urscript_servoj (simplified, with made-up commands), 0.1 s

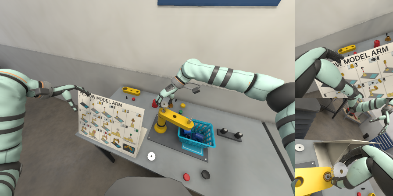R joints 84 53 -74 92 145 -76 -36, 461 -75 252, -1 0 -100, -26 97 1, 36, tips 13 15 105, 20 63 105, 5 64 105. L joints 23 49 20 123 114 -121 75, 419 309 309, -3 -42 -91, -100 9 0, 81, tips 13 10 103, 18 -89 104, 3 -90 105. Torso joints 299. Base. Head 2 40. Camera 115 4 631, 72 2 -70, 3 -100 0
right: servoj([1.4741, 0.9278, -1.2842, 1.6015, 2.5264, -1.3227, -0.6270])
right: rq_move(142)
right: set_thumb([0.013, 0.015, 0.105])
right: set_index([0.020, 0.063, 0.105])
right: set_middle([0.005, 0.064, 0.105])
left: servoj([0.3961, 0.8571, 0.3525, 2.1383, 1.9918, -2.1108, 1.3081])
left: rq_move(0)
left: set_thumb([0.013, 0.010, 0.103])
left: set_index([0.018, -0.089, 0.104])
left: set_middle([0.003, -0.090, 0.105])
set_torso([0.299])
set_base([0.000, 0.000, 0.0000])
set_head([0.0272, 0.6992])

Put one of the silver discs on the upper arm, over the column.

right: servoj([1.4437, 0.9179, -1.2881, 1.6038, 2.4857, -1.2943, -0.6422])
right: rq_move(189)
right: set_thumb([0.014, 0.032, 0.101])
right: set_index([0.019, 0.055, 0.104])
right: set_middle([0.005, 0.054, 0.102])
left: servoj([0.3949, 0.8577, 0.3541, 2.1395, 1.9932, -2.1105, 1.3083])
set_base([0.000, 0.000, -0.0004])
